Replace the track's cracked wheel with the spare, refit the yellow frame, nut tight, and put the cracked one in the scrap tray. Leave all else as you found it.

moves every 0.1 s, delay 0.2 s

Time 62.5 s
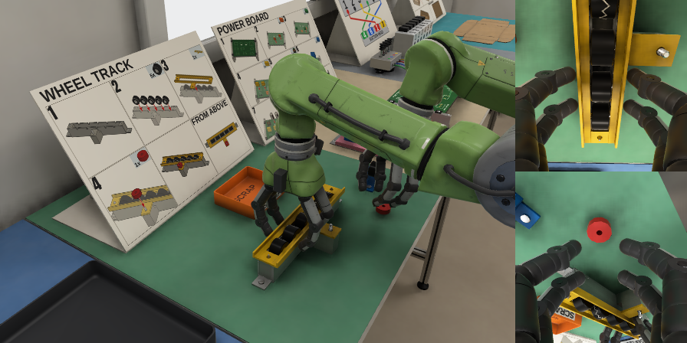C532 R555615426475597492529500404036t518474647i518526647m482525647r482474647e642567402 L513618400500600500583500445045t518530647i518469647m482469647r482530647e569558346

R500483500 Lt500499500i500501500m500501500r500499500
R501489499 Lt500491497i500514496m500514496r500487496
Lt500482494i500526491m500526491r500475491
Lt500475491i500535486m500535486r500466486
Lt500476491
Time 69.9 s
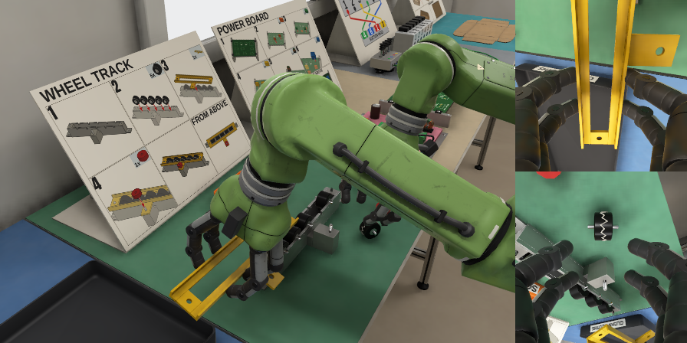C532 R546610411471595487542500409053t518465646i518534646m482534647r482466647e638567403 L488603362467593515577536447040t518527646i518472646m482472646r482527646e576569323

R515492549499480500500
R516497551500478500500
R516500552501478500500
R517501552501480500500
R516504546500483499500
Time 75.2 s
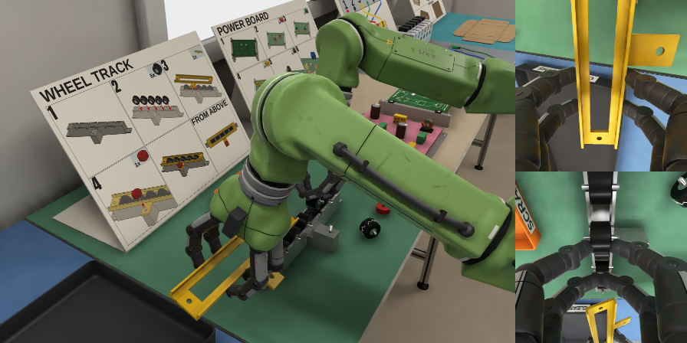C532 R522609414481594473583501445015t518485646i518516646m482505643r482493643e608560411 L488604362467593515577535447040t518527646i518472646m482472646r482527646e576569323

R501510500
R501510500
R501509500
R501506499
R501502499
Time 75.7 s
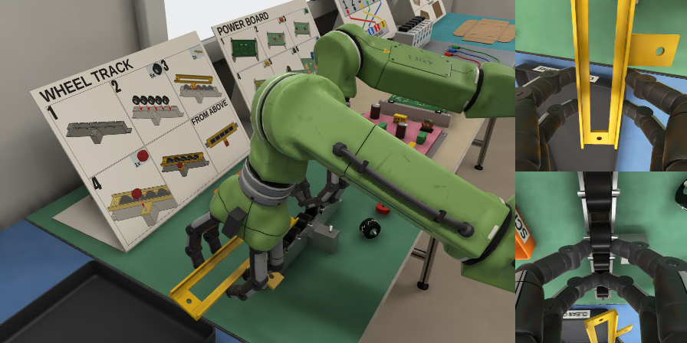C532 R522614414482594472583499444015t518485646i518516646m482505643r482493643e608561411 L488604362467593515577535447040t518527646i518472646m482472646r482527646e576569323

hold
hold
R501500500t500505498i500492497m500497498r500503498
R501500500500499500500t500501500i500499500m500499500r500501500
R501500500500498500500t500499500i500501500m500501500r500499500
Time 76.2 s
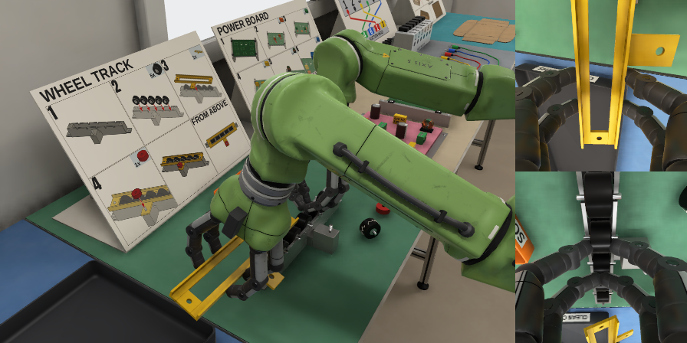C532 R522615414482594472583500444015t518485646i518516646m482505643r482493643e608561411 L488604362467593515577536447040t518527646i518472646m482472646r482527646e576569323

Rt500498500i500502500m500502500r500498500
R501499500500499500500t500498500i500502500m500502500r500498500
R501498499500498500500t500497500i500502500m500503500r500497500
R501497499t500492500i500508500m500514502r500488502
R501496500i500507500m500516502r500486502
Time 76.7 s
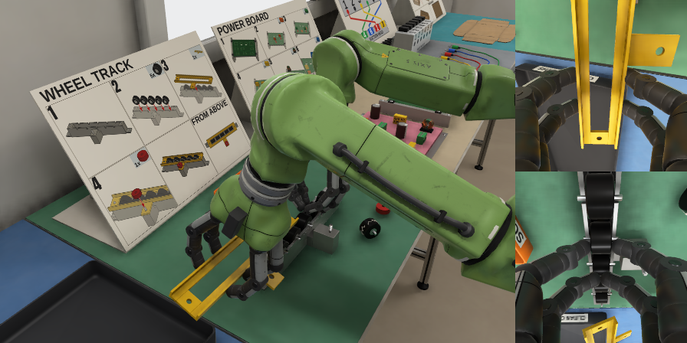C532 R522616414483594472584499446020t518482646i518519646m482507644r482491643e608561411 L488604362467593515577535447040t518527646i518472646m482472646r482527646e576569323

R502489500m500515502r500487502
R505482501500501500500t500498500 L502499501
R517479505501506500500r500496501e514497498 L508499510499500498500e498499501
R530482509501513499500m500502501r500498501 L514500521498500495500
R541488513501520499500 L520500531496500492500
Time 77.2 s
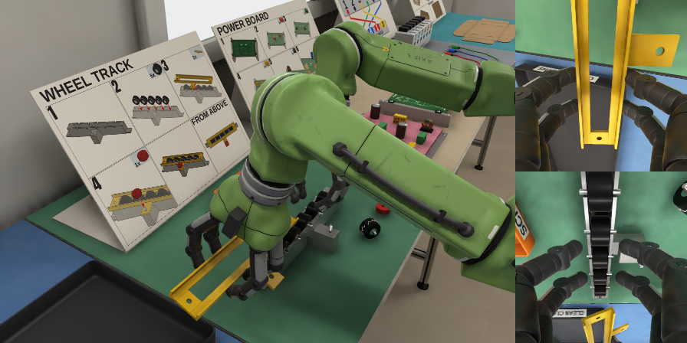C532 R523610414482594472584500446035t518475646i518526647m482524646r482476646e610560411 L488604362468593515577535447040t518527646i518472646m482472646r482527646e576569324

R546495516502525498500 L523500537495500489500
R547501517502528497500 L524500541495500486500
R545505517502529497500 L525501541495500485500
R537513514501526497500 L525503540495500486500
R528520510501521497500 L524504539495500488500
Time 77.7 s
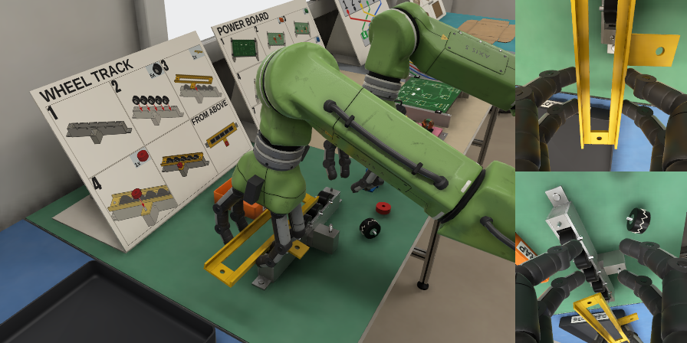C532 R547607423475596485551500414035t518474646i518526647m482526647r482474647e633564405 L501605382488599506582513445040t518527646i518472646m482472646r482527646e570563336

R518524506501516498500 L522507535497500492500
R509524503501511499500 L520512528499500496500
R504515500500506499500 L514516518
L507516509
L504511502
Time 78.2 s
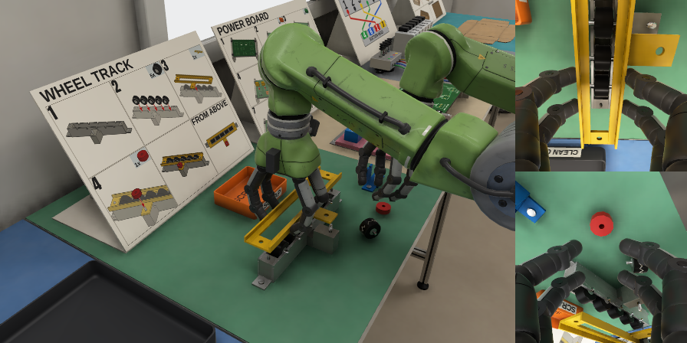C532 R555617426475597493527500404035t518474646i518526647m482526647r482474647e642567402 L512610399501600500583499445040t518527646i518472646m482472646r482527646e568557347

hold
hold
hold
R500508499 L500503498501500500500
R500517499501500500500 L500507498
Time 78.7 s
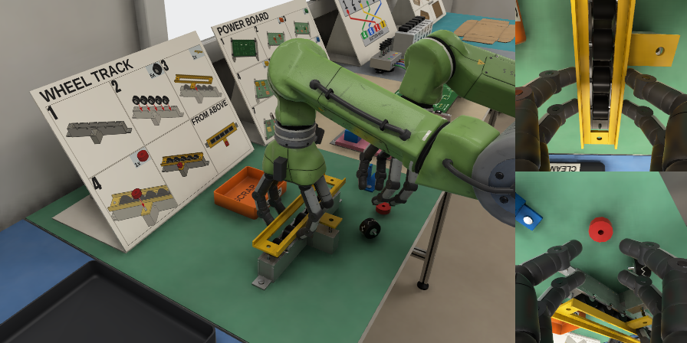C532 R555617426475597493527499404035t518474646i518526647m482526647r482474647e642567402 L513613400500600500583500445040t518527646i518472646m482472646r482527646e568557346

R501519499 L501509498
R501514499 L501507499
R501508499 L501507499
L501506499
R501499499500500501500
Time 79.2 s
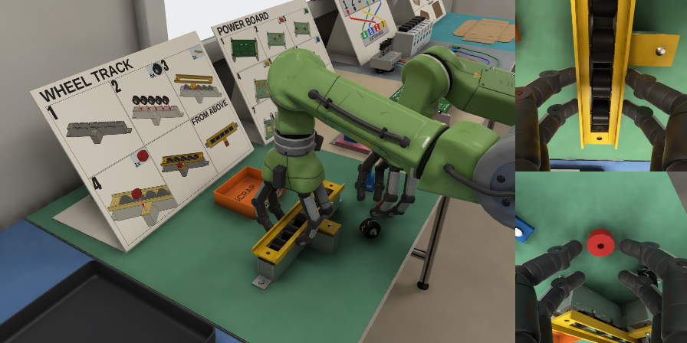C532 R555625426476597493527500404035t518474646i518526647m482526647r482474647e642569402 L513617399501600501583500445040t518527646i518472646m482472646r482527646e569558346

R501499499 L501500499
hold
hold
hold
Rt500502500i500497500m500497500r500503500 L501500499t500482494i500526491m500526491r500476493
Rt500508500i500492500m500491500r500508500 Lt500494498i500509498m500509498r500492498
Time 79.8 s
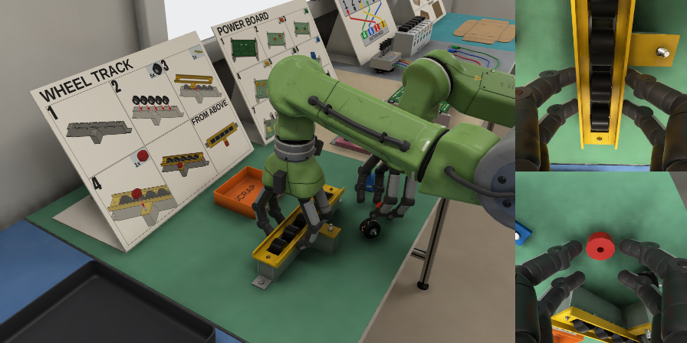C532 R555625426475597493526500404035t518475646i518526647m482526647r482474647e643569402 L513619399501600501583500445040t518527646i518472646m482472646r482527646e569558346

Rt500503500i500498500m500498500r500502500 Lt500501500i500499500m500499500r500501500
Rt500504499i500493498m500493498r500507498 Lt500501500i500499500m500499500r500501500
Rt500501500i500498500m500498500r500502500 Lt500502500i500498500m500498500r500501500
Rt500504500i500496500m500495500r500504500 Lt500502500i500498500m500498500r500502500
Rt500499501i500502501r500503501 Lt500506500i500495500m500495500r500506500
Rm500497500r500504500 Lt500508500i500492500m500492500r500509500
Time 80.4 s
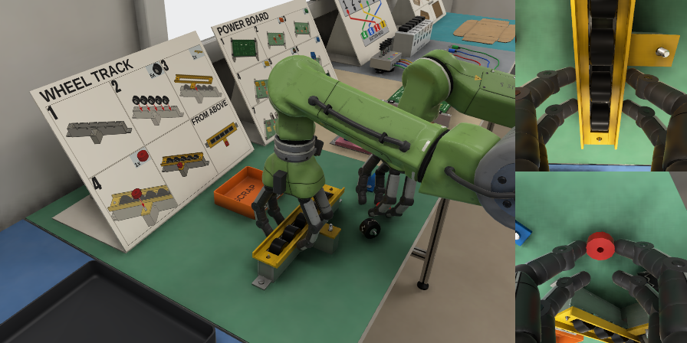C532 R555625426475597493526500404024t518480646i518520646m482518646r482481646e643569402 L513619399501600501583500445046t518530646i518469647m482469646r482530646e569558346

Rt500504499i500493498m500495498r500505498 Li500494500m500494500r500507500
Rt500510497i500485496m500489496r500511496
Rt500513495i500481493m500485494r500514494 Lt500501500
Ri500483494
Rt500513495i500483494r500507497
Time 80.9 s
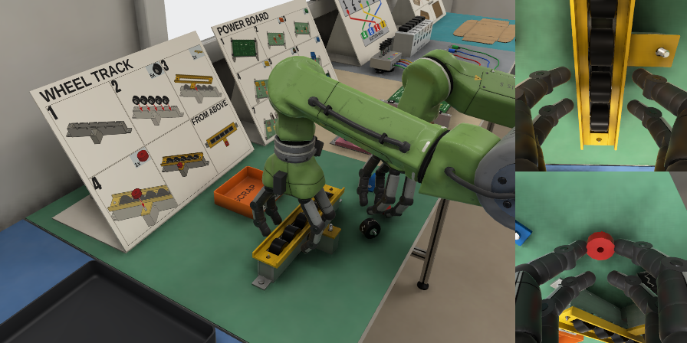C532 R555625426475597493526500404021t518481647i518518646m482510644r482490644e643569402 L513619399501600501583500445060t518538646i518462647m482462646r482538646e569558346

hold
hold
hold
R501490499500496500500 L500486499
R501481498500490500500 L499472497
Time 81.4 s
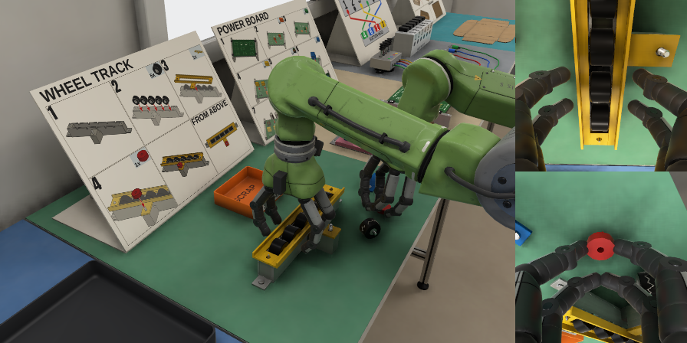C532 R555625426475597493527500404020t518482646i518518646m482506643r482493643e643569402 L513619399501600501583500444060t518538646i518462647m482462646r482538646e569558346

R501475497500478500500 L494465488501500503500
R502474495500466500500 L488467477502500506500
R500474493500459500500 L481476466503500509500
R498477491500457499500 L476487459504500511500
R495481488500456499500 L473496455505499512500
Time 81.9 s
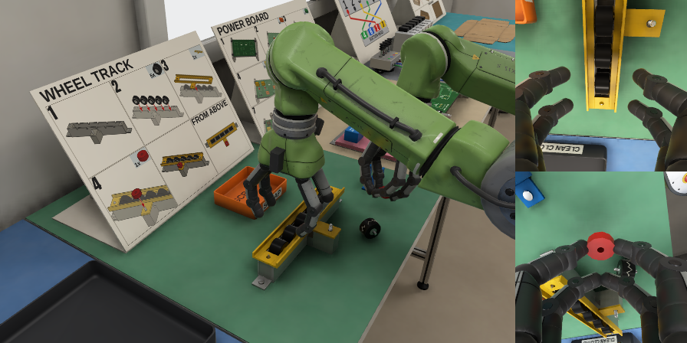C532 R556613424480596483566501425020t518482646i518518646m482506643r482493643e638565404 L507604392492600505583509444060t518538646i518462647m482462646r482538646e570561341

R493485486500456500500 L473499455505499512500
R492489486500456500500 L474501456504500512500
R491493487500456500500 L476500458503500511500
R491495487500456500500 L480500464503500509500
R491497488500456500500 L485500473502500506500
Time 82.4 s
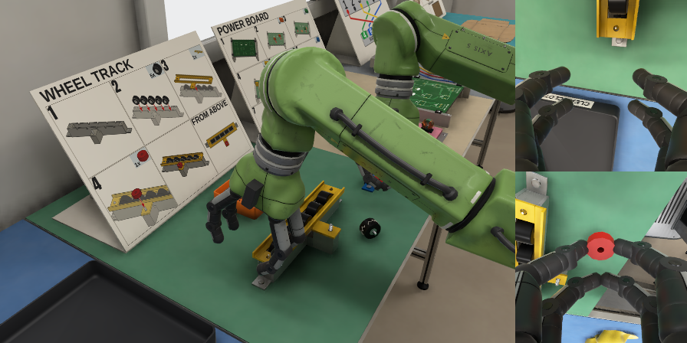C532 R552607417499597474600500495020t518482646i518518646m482506643r482493643e625558408 L493603369472595513579530446060t518538646i518462647m482462646r482538646e575568327

R491498489500456500500 L491500485
R491499490500456500500t500512496i500482493 L497499494500499502500
R490499490500456501500
R490499490500456501500 L502499500500500500500
R489499490500457500500
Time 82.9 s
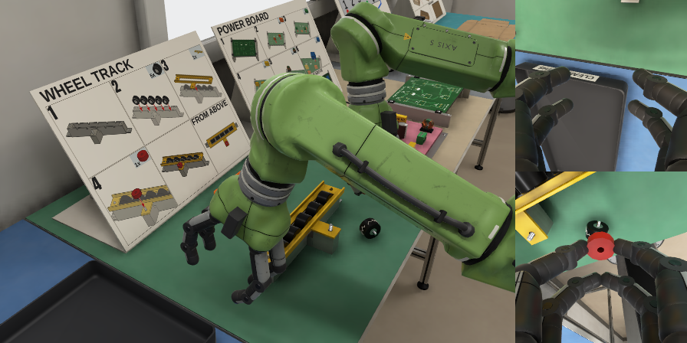C532 R547606412518596481573500568020t518482646i518518646m482506643r482493643e612549408 L488604362467593515577536448060t518538646i518462647m482462646r482538646e576569323

R488499490500457500500 L501499500
R486499491500457501500
R485500490500457501500
R483502489500457500500
R482504488500458500500
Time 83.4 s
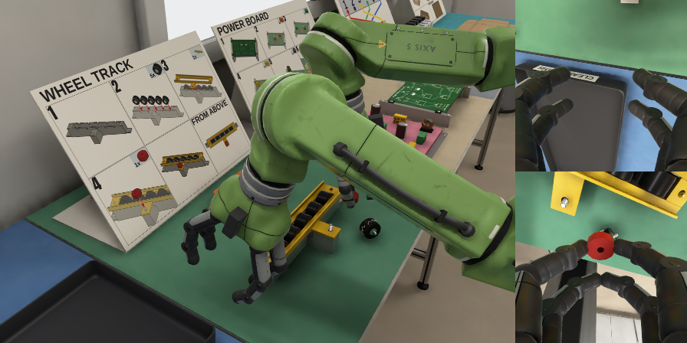C532 R540606407526596499503500600020t518482646i518518646m482506643r482493643e601541404 L488603362467593515577536447060t518538646i518462647m482462646r482538646e576569323

R485508490500466501500
R489511492500476501500
R495508496499487501500
hold
hold
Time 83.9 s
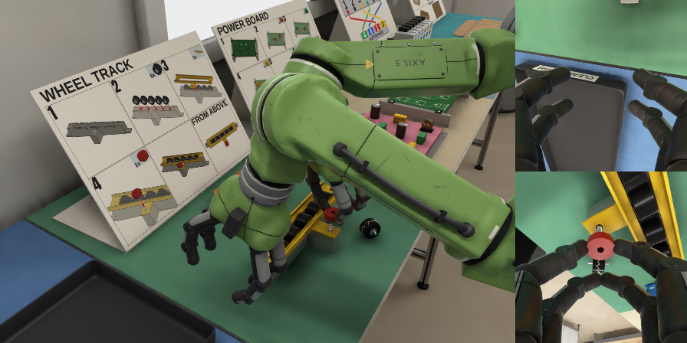C532 R533610403523596513451500587020t518482646i518518646m482506643r482493643e595539400 L488604362467593515577536447060t518538646i518462647m482462646r482538646e576569323

hold
R501499500
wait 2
L501499501
L502499501
hold
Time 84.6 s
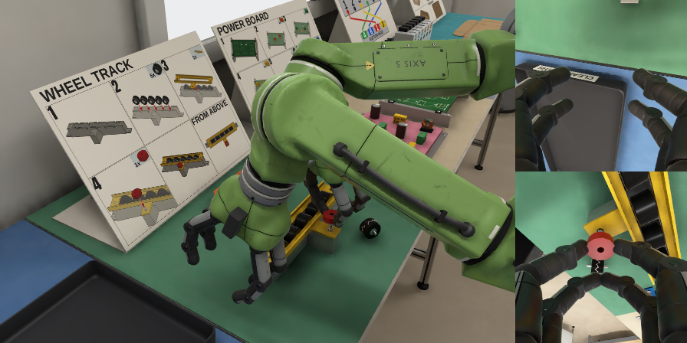C532 R533610403523597512451500587020t518482646i518518646m482506643r482493643e595540400 L488603362467593515577536447060t518538646i518462647m482462646r482538646e576569323

hold
hold
R501503500
R502507500
R502509500
R501508500
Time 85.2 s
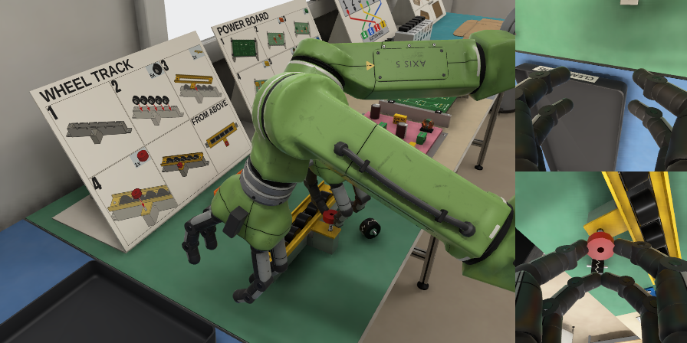C532 R533612403523597512451500587020t518482646i518518646m482506643r482493643e595540400 L488603362467593515577536447060t518538646i518462647m482462646r482538646e576569323

hold
R501501500
hold
hold
R501500500500508500500
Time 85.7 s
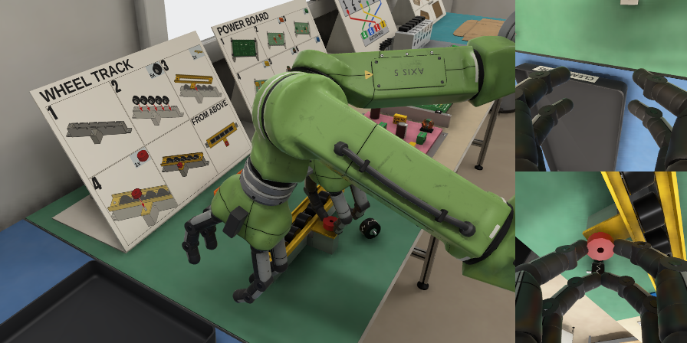C532 R533614403523597512451500587020t518482646i518518646m482506643r482493643e595541400 L488603362467593515577536447060t518538646i518462647m482462646r482538646e576569323

R502500499500518500500
R502500497500535500500
R502500495500550500500
R501500494500557500500
R499500494500559500500
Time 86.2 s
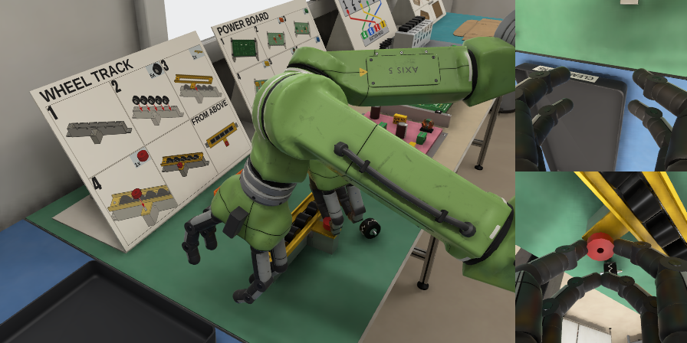C532 R533614401526597501496500600020t518481647i518518646m482506643r482493643e594543402 L488603362467593515577536447060t518538646i518462647m482462646r482538646e576569323

R498500495500560500500
R497500495500559500500
R496500496500559500500
R495500498500559500500
R495500499500560501500
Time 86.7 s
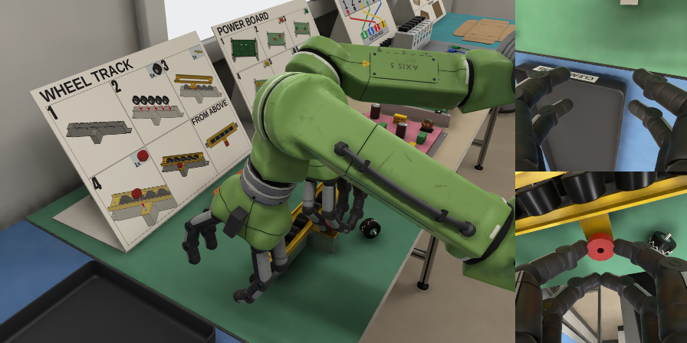C532 R531614398514597478586500552020t518482647i518518646m482506643r482493643e600553406 L488603362467593515577536447060t518538646i518462647m482462646r482538646e576569323

R494500500500559501500
R494500502500559501500
R495500503500559500500
R496500504500560500500
R496500505500560501500
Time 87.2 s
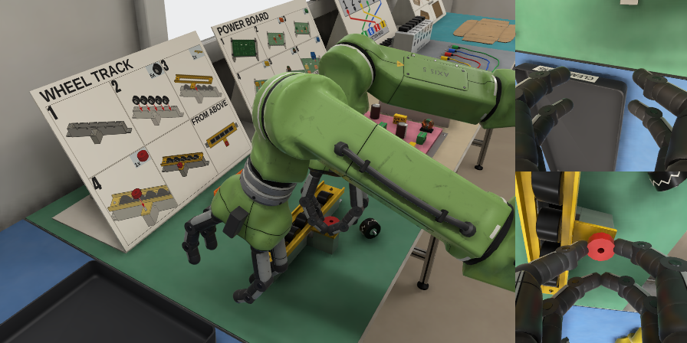C532 R527614398487597478586500449020t518482647i518518646m482506643r482493643e612562405 L488603362467593515577536447060t518538646i518462647m482462646r482538646e576569323

R498500506500559501500
R499500507500559501500
R500500507500559500500
R502500507500559500500
R503500506500559500500
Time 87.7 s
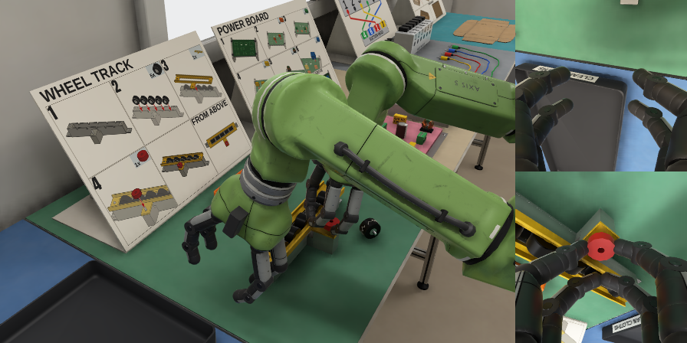C532 R526614401474597501496500400020t518482646i518519646m482506643r482493643e618566402 L488603362467593515577536447060t518538646i518462647m482462646r482538646e576569323

R504500506500559501500
R506500505500559501500
R506500504500559500500
R507500503500559500500
R507500502500559500500
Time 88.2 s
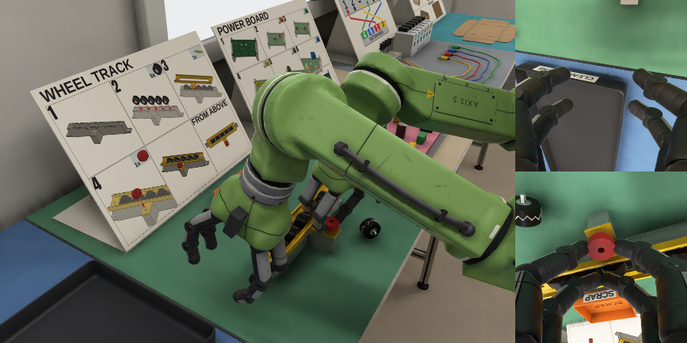C532 R528614405491597525406500465020t518482646i518519646m482506643r482493643e611565399 L488603362467593515577536447060t518538646i518462647m482462646r482538646e576569323

R507500500500559500500
R507500499500557500500
R506500499500545500500
R504500499500531500500
R502500500500516500500
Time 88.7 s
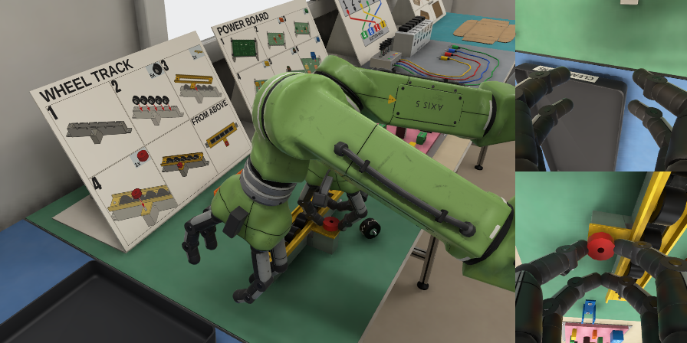C532 R532614405514596523414500551020t518482646i518518646m482506643r482493643e600560398 L488603362467593515577536447060t518538646i518462647m482462646r482538646e576569323

hold
hold
R501500500500498500500t500509497i499486495m500495498r500504498
R501500501500496500500t500503499i500495498m500498499r500502499
R500499501500489500500t500499500i500501500m500501500r500499500
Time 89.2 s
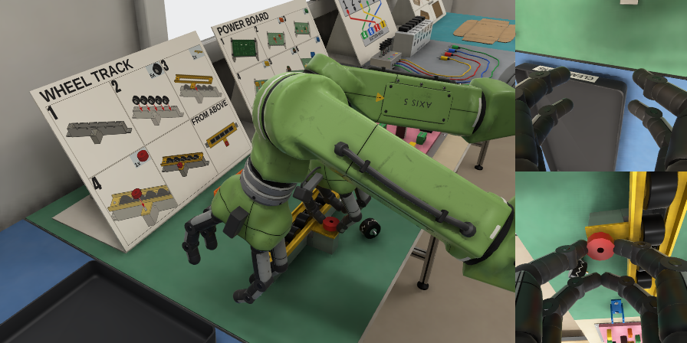C532 R532614404517596521421500562021t518482647i518518646m482506643r482493643e598560398 L488603362467593515577536447060t518538646i518462647m482462646r482538646e576569323

R499499501500480500500t500499500r500499500e507499499 Le498500500
R498498502500464501500t500498500i500502500m500502500r500498500
R496497502500450500500t500498500i500502500m500503500r500498500
R495497501500443500500t500495500i500505500m500509501r500492501
R495498499500441500500t500495500i500505500m500513503r500488503
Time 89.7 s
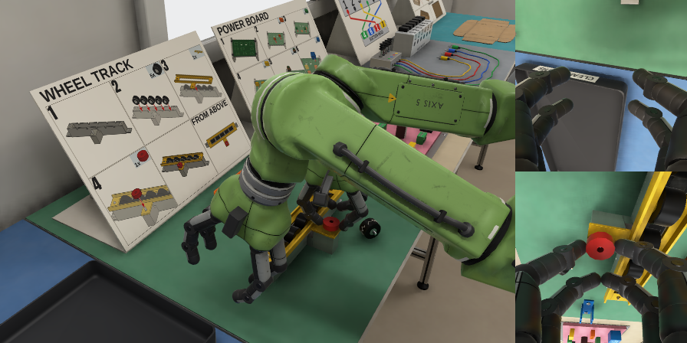C532 R530614405505597526401500517027t518478647i518521647m482508643r482491643e604561398 L488603362467593515577536447060t518538646i518462647m482462646r482538646e576569323

R495499498500441500500t500498500i500503500m500513503r500488503
R495499497500442500500m500509502r500491502
R496499496500442500500i500499500m500506501r500494501
R498500495500441500500
R499500495500441501500r500498501
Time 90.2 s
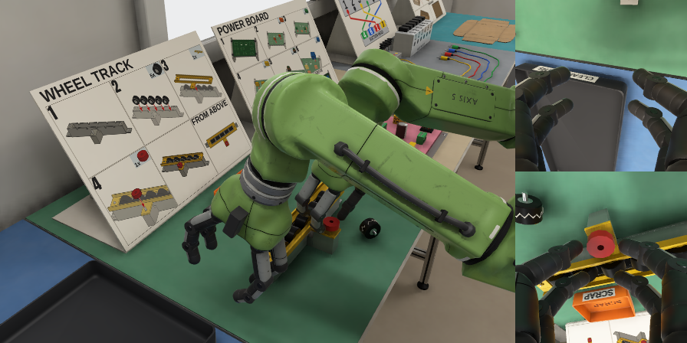C532 R526613404480597516437501422034t518475647i518525647m482522646r482478646e615565400 L488603362467593515577536447060t518538646i518462647m482462646r482538646e576569323

R500499494500442501500
R501499494500442500500
R502499494500441500500
R503500494500441500500
R504499495500441500500
